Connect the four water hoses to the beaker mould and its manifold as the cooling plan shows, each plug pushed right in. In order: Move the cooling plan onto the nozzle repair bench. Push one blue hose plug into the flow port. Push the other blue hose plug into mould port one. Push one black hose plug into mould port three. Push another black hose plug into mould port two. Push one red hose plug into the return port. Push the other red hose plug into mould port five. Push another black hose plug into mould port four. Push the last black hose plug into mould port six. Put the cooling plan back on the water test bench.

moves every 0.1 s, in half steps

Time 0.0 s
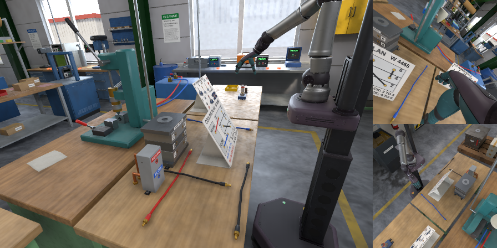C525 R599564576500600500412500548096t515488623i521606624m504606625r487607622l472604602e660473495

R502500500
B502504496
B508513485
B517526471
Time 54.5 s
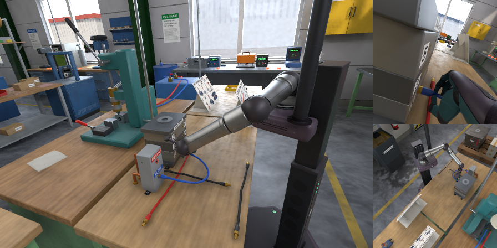C525 R495654484479590537546476586001t518534606i518557608m507543567r490542558l479540553e564565414

Rt499490499i498516499m500500505r500499505l500499504
Rt499489500m499500506
Rt499495501i499504501r500500502l500500502
R500498500t500499501
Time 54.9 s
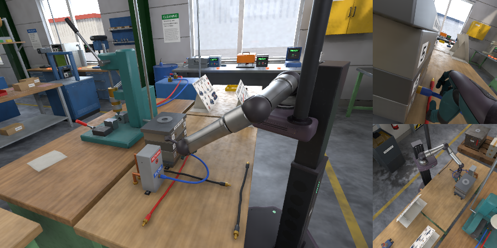C525 R495654484479590537546475586019t517523607i517571608m506543574r490541564l478540557e564565414

Rr500500502
Rr500500502l500500502
hold
R503498501r500499501l501500501
R502494499
R502476492496494500500
R504458482491486500500
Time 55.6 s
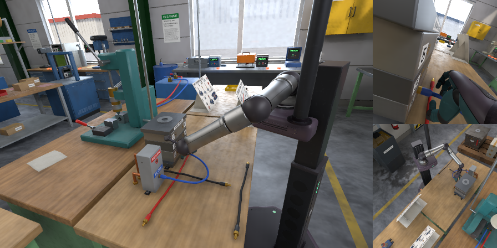C525 R495654484479590537546476586019t517523607i517571608m506543574r490540566l479540559e564564414

R505446470481470499500
R505448463473454496500
R507458462468442492500
R507468462468436490500
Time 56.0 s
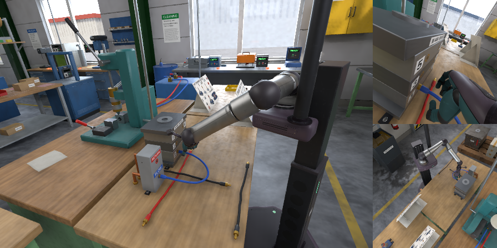C525 R495645478474595519525487596019t517523607i517571608m506543574r490540566l479540559e569548411

R508478464468434487500
R508484464470432487500
R510488468474432485500
R510490468475430484500
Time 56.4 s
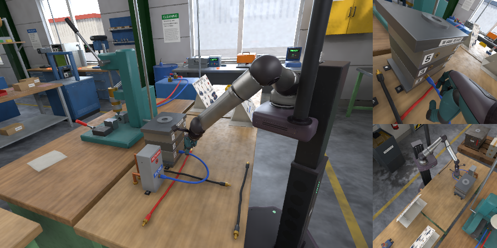C525 R496643471479598493487504599019t517523607i517571608m506543574r490540566l479540559e569529417

R512490467480430484500
R512492467480428484500
R513492466483428484500
R516494466484428483500
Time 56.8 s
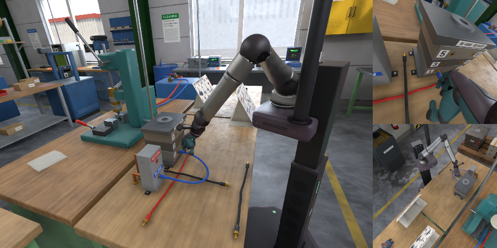C525 R499642464495597477450518585019t517523607i517571608m506543574r490540566l479540559e564514433

R518494465487428484500
R518496465490426485500
R521498466492426489500
R523500467494424489500
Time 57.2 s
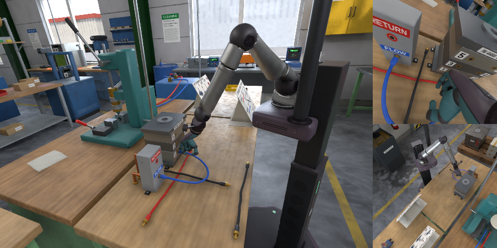C525 R502641458515595473422528556019t517523607i517571608m506543574r490540566l479540559e558506453

R527502465494424492500
R529504464494424494500
R533506464494424497500
R536508465495424498500
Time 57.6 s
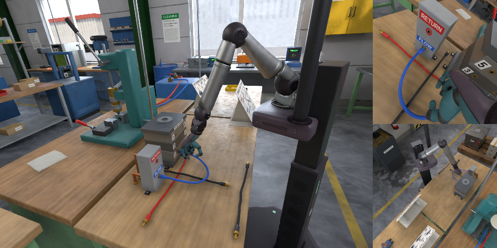C525 R506642454527594479408532523019t517523607i517571608m506543574r490540566l479540559e555505470

R540510465494424501500
R543512466493426504500
R545514465489426506500
R547516466489426508500
